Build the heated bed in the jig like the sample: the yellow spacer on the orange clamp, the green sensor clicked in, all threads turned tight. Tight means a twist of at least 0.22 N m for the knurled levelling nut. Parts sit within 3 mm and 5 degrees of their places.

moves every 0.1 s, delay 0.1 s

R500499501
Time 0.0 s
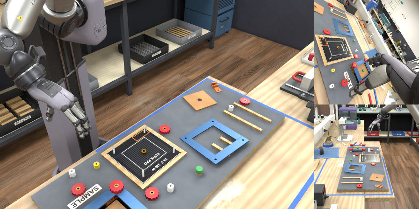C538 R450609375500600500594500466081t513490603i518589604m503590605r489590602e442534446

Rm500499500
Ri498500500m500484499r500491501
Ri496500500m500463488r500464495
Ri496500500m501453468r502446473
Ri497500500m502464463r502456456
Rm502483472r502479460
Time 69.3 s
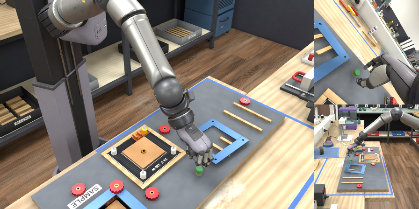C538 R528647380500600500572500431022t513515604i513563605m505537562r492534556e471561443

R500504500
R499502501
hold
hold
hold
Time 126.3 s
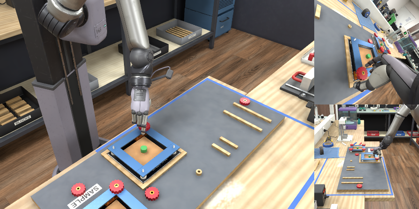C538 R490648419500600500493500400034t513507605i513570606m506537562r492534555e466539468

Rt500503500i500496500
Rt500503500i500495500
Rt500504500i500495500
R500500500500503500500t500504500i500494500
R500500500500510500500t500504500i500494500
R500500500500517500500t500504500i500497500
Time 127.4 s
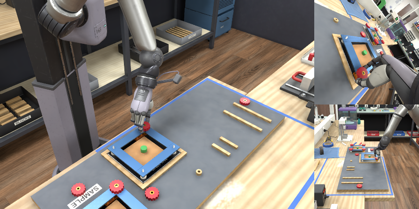C538 R490649419500600500459500409020t512517604i513561605m506537562r492534555e466541461

R500499501500522500500t502515496i502481495
R500499502500522500500t503518496i502480495m500500497
R500499502500522500500t505521495i502478493r500500498
R499499503500523500500t508523493i503476491m500500497r500500498e504508493
R499499503500521500500t509526492i503473490r500500498
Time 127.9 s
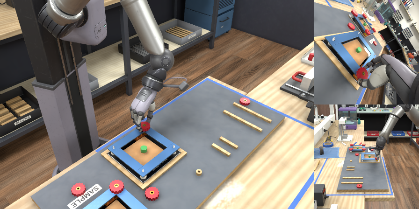C538 R491649418500600500431500427018t508518604i513559605m506537558r492534552e467545457

R499499503500516500500t509528491i504472489m500500497r500500498
R500499502500511500500i501472488r500500498
R501499501500508499500t510527491i500471488m500500498r500501498
R500499502500507499500
R500499503500507500500t510528490i504472489m500501498r500501498
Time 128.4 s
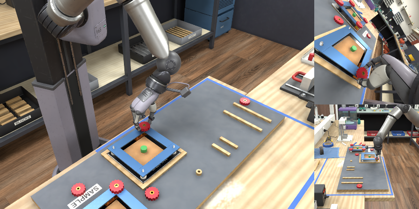C538 R490649418500600500418500443018t510518604i512559605m506537554r492535549e468546455

R500499503500508500500
R501499502500508500500
R501499501500508500500
R501499502500507500500
R500499502500508500500
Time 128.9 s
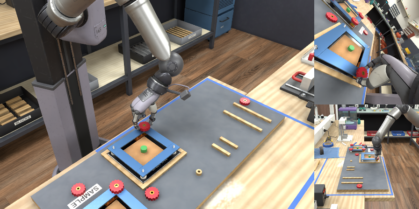C538 R490649418500600500411500454018t512518604i512559605m506538553r492535547e469548453

R500499502500508500500
R500499502500508500500
R501499502500508499500e498503492
R501499502499508499500
R501499502499508500500t505527491r500501500e497504490
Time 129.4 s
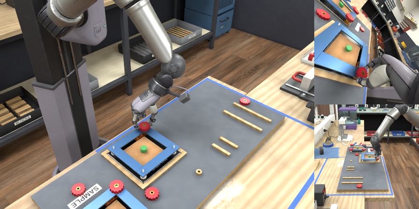C538 R490649419500600501407500463018t513518604i512559605m506538553r492535547e468549451

R501499502500508500500
R501499502500508500500
R500499502500510499500e496504490
R501499502500515500500e494507485
R501499502500519500500e492510480
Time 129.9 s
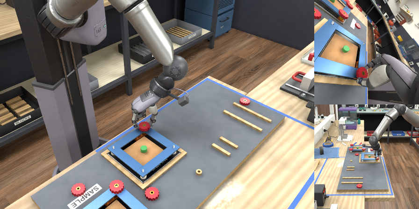C538 R490649418500600500403500476018t511518604i512559605m506538553r492536547e467551447

R501499502500522500500e491511478
R501499502499520500500
R501499502500516500500e493508485
R501499502500511500500
R501499502500509499500
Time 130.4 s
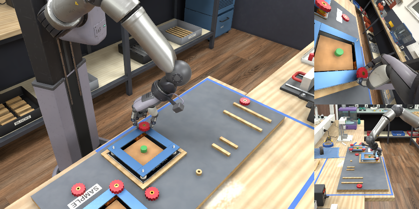C538 R490649418499600501400499503018t511518604i512559605m506538553r492536547e464555439

R501499502499508499500e495504493
R501499502499508499500
R501499502500507500500
R501499502500505500500t509528491
hold
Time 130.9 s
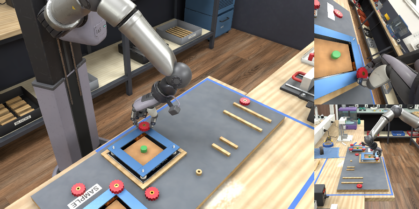C538 R490649418500600501401500514018t510518604i512559605m506538553r492536547e463556437

hold
R501498502t508523493i504477492e496501496
R502497503499501499500t503509498i501491498e495501494
Rt500499500i500501500e494501493
R501496502t499498500i498502500
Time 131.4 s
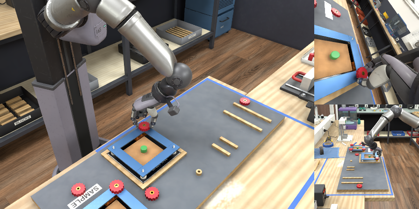C538 R490648419500600500401500515019t511518604i514560606m506538553r492536547e461557436

Rt500496500i499502500
Rt500496500i499502500
Rt501490500i500510500m500499504r500499503
Rt501492500i500511499m500500505r500498505
Rt502495500i501506499m500500505r500498506
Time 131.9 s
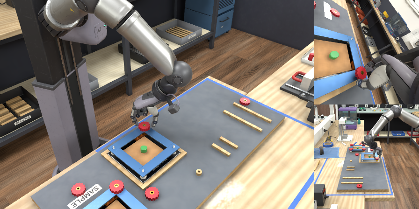C538 R491648419501600500401501516032t511509604i512570606m506537556r492535549e461557435

R500498500500499500500t501501500i500498500m500500505r500499505
R501492495500496500500t501503500r500500504
R502486487500491500500m500499504
R503485473500481500500i500498500r500500501
R504489460499472500500
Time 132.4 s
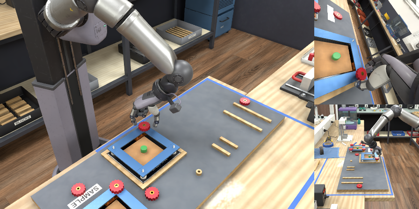C538 R491644414501600500400501505030t512510604i512569606m506537562r492534555e460556435

R504495454499465500500
R504498453499461500500
R504499454500459500500
R504499455499458500500
R505499456499457500500
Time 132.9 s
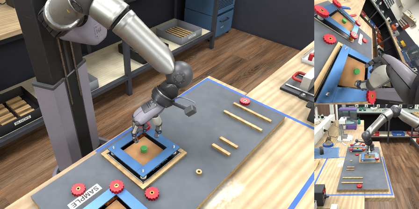C538 R493643395501600500411501455029t512510604i512568605m506537562r492534555e457557432

R505500457499457500500
R505500456499457500500
R505502455499459500500
R505506454500462500500
R505510456500466500500
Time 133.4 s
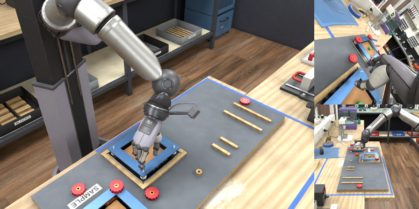C538 R496644375500600500456500410029t512510604i512568605m506537562r492534555e449559426

R503514466500474499500
R502516479499482499500
R501512491499490499500
R501507498
R500503500
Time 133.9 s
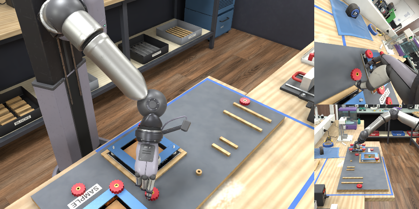C538 R497650363500600500487500401029t512510604i512568605m506537562r492534555e447565422

R500503501
hold
R500501501
hold
hold
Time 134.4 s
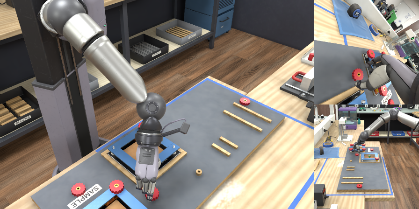C538 R497651363500600500487500401029t512510604i512568605m506537562r492534555e447565422

hold
R500502503500502500500
R500505504500503500500
R500509503
R500510502
R500509501
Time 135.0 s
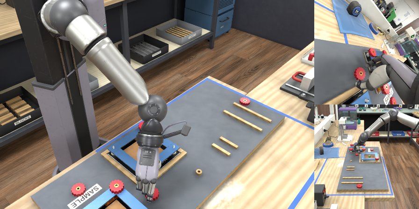C538 R497654364500600500484500401029t512510604i512568605m506537562r492534555e449567422

R500505501
hold
hold
hold
Rt500505500i500495500
hold
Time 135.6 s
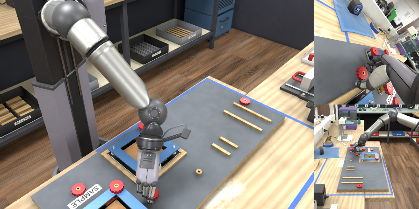C538 R497656363500600500484500401026t512513604i512566605m506537562r492534555e449568422

Ri500495500
Rt500504500i500494500
Ri500494500
Rt500504500i500494500
Rt501501500i501497499
Rt500506499i501493498m500500499r500500499
Rt501510498i502489497m500500497r500500497
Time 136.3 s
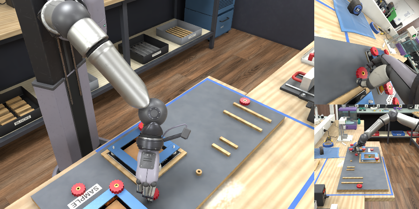C538 R497656363500600500484500401020t513516605i512561605m506537562r492534555e449568422

Rt501512498
Ri501489498m500500497
Rm500500497r500500498
Rr500500498
Rm500500497r500500498
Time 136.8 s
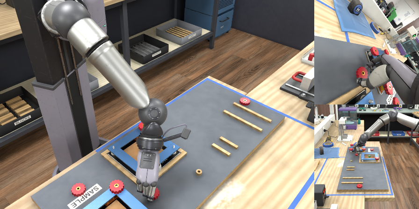C538 R497656364500600500484500401019t513517604i512560605m506537558r492534552e449568422

hold
Rm500500497r500500498
R499493502500498500500
R498482504500496500500e493487502
R495472511500490500500m500501498r500501498
R489468524500484500500
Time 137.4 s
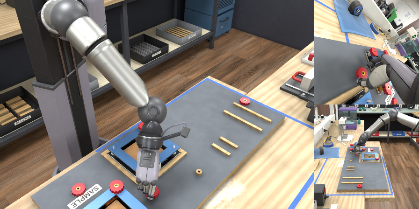C538 R497652364500600500487500401019t513517604i512559605m506537554r492534549e446563423

R485474533500481500500
R484485534500484500500
R488495526500490500500r499501499
R494502514500495501500
R498504505
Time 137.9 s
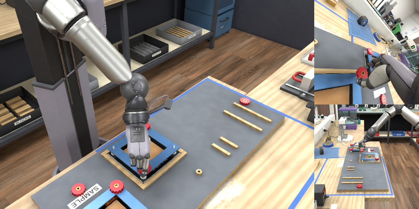C538 R491645376500600500510500401019t513517604i512559605m506538553r491536547e436553425

hold
R500502501
hold
hold
hold
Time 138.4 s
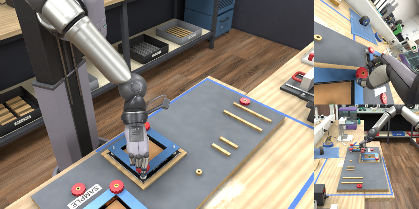C538 R491646376500600500511500401019t513517604i512559605m506538553r491536546e436553425

hold
R501499501
R501500501
R501501501
hold
R500501501
R500502501
R500503501
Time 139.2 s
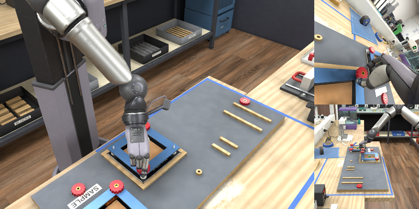C538 R491647376500600500511500401019t513517604i512559605m506538553r491536546e437554424

R500504501
hold
hold
hold
Rt500506499i501494499
